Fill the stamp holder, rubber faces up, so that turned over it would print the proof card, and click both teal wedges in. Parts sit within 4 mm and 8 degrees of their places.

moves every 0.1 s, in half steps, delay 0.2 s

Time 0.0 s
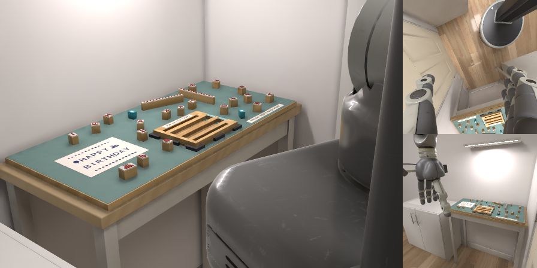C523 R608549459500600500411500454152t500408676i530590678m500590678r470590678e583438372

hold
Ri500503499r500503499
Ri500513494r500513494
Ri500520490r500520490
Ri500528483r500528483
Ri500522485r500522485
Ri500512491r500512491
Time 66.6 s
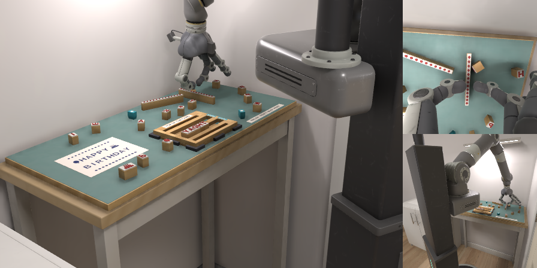C523 R491616619497599512562492578013t500481658i530624657m500517660r470625657e522473553

R503524495
R502516499t500505500m500496500
R502510499t500506500m500495500
R500506500
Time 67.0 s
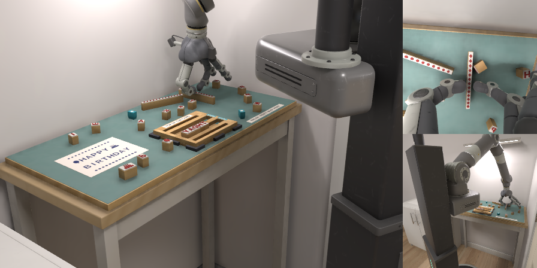C523 R492620618497599512562492578013t500481658i530624657m500517660r470625657e521474554

Rt500504500m500495500
Rt500499500m500499500
Rt500500499i500498502m500496498r500497502
Rt500501498i500496504m500496497r500494505
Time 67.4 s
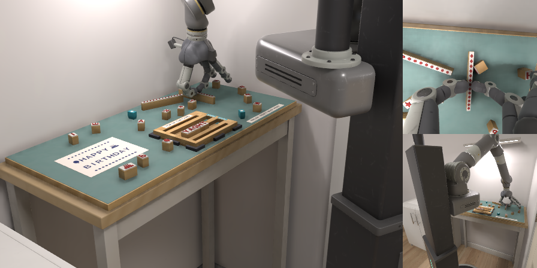C523 R492621618497599512562492578004t500486658i530624657m500513660r470625657e521475554

Rt500503498i500494505m500495497r500493506
R500498500i500492506r500492506
R500494500i500492506m500496499r500492506
R500486500i500493505r500493505
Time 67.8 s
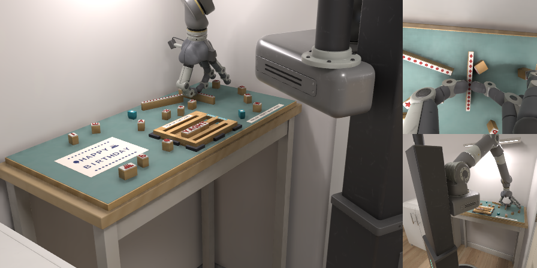C523 R492621618497599512562492578003t500485657i530618662m500512659r470617663e521475554

R500476500502502499500i500494505r500492505
R501464496502504499500t500504498i500492505m500495497r500492505
R504458484500508500500i500492505m500494497r500492505
R506460457500526500500t500505498i500492505m500493497r500492505
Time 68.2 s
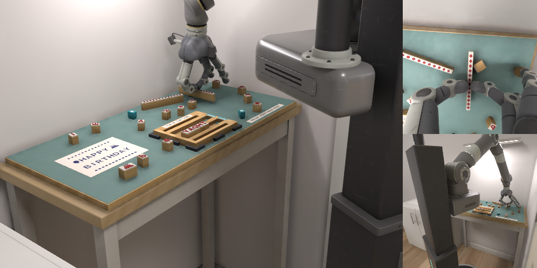C523 R492617618497599513563492577003t500485657i530612667m500512660r470609669e521473553

R509472426499544498500i500492505r500492504
R511484397501560498500i500492504
R514494379501572498500r500496502e452466410
R519500373501578496500i500496502m500492496r500497502
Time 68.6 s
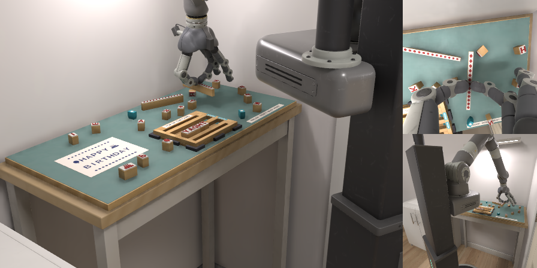C523 R493610606501599513580492560003t500486658i530602673m500512660r470599674e519465543

R519502373499578496500i500497501r500497501
R517500374499578496500
R519500373499578496500
R517502374499576496500
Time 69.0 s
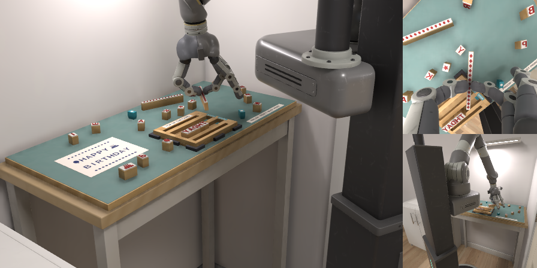C523 R498609575510599510599490498003t500486658i530595676m500511660r470595676e507457518

R517504380497574497500
R515506404497560497500
R511506430497542497500
R506504463499524498500
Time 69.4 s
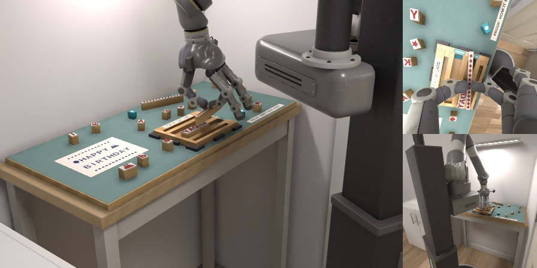C523 R501610552515599503587489451003t500486658i530595676m500511660r470595676e503456504

R502504487
R501502498498500499500
hold
R500500500
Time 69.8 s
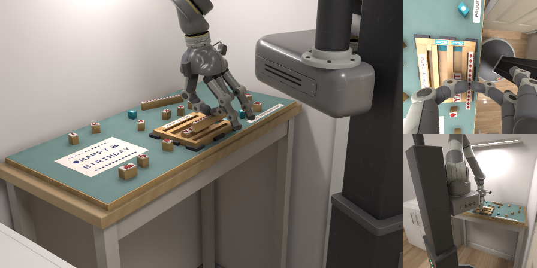C523 R502611545516599501578488438003t500486658i530595676m500511660r470595676e501456498

R499500498500500500500
R500500500
R500502500
R498510501499500490500
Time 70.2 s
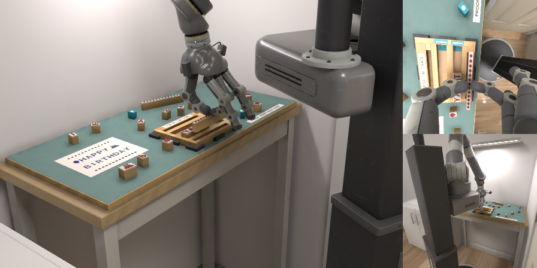C523 R502611545516599500578487439003t500486658i530595676m500511660r470595676e501456498

R496518501499502482500e461540482
R494520502e469534493
R498518501e484518501
R502510499502500501500e497504503
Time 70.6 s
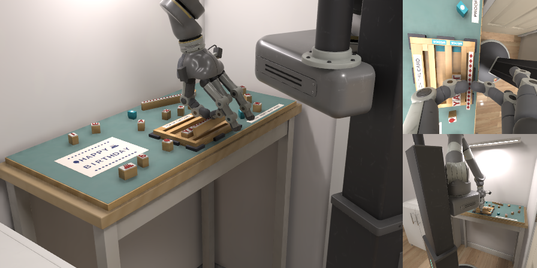C523 R501613545524597499576481438002t500486658i530595676m500511660r470595676e497461496

R501504498504498507500e509492502
R498502494510498514500
R504504493514498519500
R505502494511500516500
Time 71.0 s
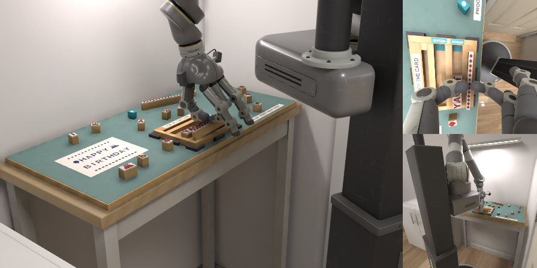C523 R501616544520598503577486438002t500486658i530595676m500511660r470595676e496461496

R503502497505500509500
R500504500497500505500
R501506502495500504500
R502504501495500504500
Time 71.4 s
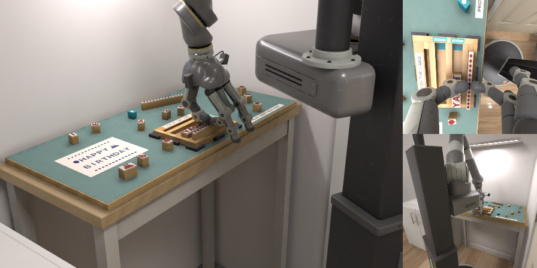C523 R501617544512599508578496438002t500486658i530595676m500511660r470595676e500458499

R502502501495500506500t500504498m500495497
R501502502t500501499m500498499
R501502502t500499500m500501500
R500502500t500497500m500502500
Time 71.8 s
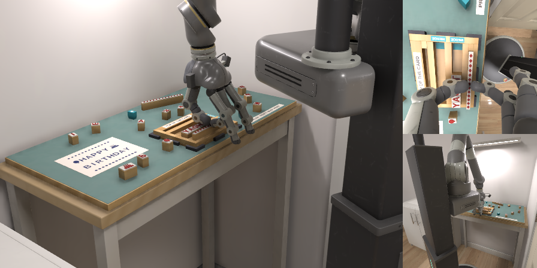C523 R502617544508600505578496438003t500486658i530595676m500511660r470595676e503457505

Rt500496500m500504500
Rt500495500i500510495m500505500r500510495
hold
Rt500497500m500503500
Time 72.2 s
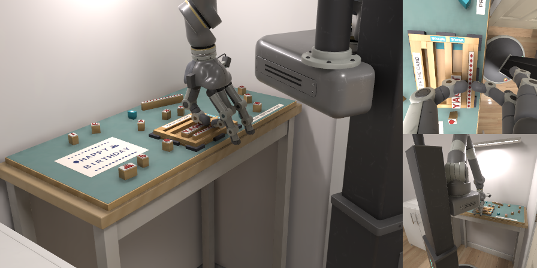C523 R502618544508600504578496438007t500483658i530595676m500514660r470595676e503457506

Rt500497500
R502490499
R501478502t500496501i500506497m500504500r500506497
R498466509501498498500t500494501i500512492m500506500r500512493
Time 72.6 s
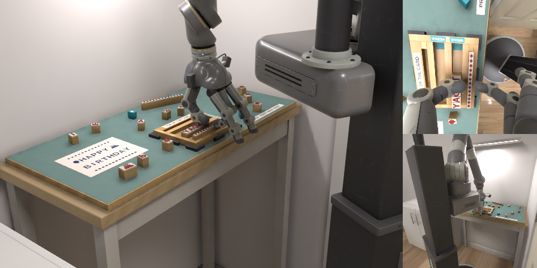C523 R502618544508600504578496438014t500480658i530604671m500517660r470604671e503457506

R495462525503494497500t500495500i500514491r500514491
R488466558507486494500i500513490r500512490
R484474592509480489500i500509493r500509493e480518497
R478488615513476488500i500504496r500506495
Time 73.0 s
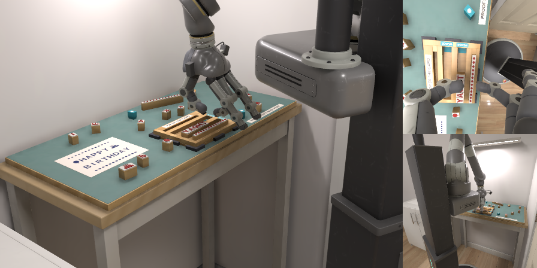C523 R501610548510599506580496441025t500475658i530618663m500523660r470617664e505453501

R474498624516474489500i500505496
R475500628517472489500r500501499
R476500630519472488500
R476502630520472490500
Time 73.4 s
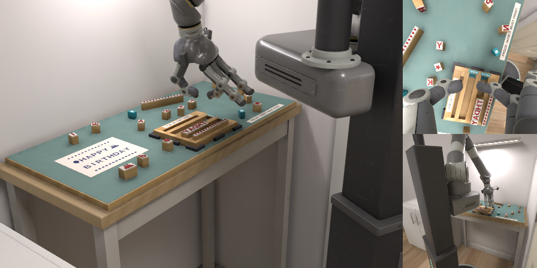C523 R496608574516597518590493456026t500474658i530622659m500523660r470625657e499460503

R477502628521472492500r500503498
R477504628519472494500
R478508621519472494500r500502498
R481520599518476497500
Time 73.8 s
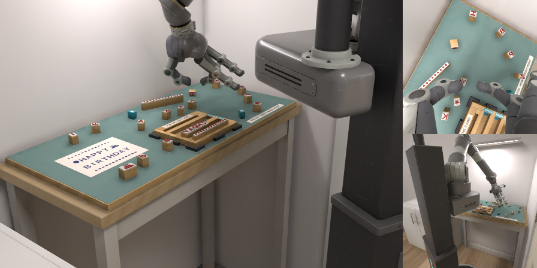C523 R491608602518592534596490475026t500474658i530625657m500523660r470623658e492471510

R486530571514482498500
R495534539
R498534513
R498524501
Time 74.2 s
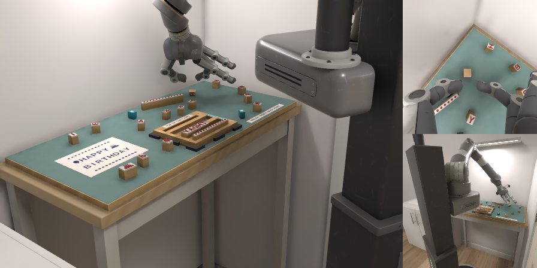C523 R488613623515587546599488489026t500474658i530625657m500523660r470625657e489483521

R499512498
hold
R502502499
hold
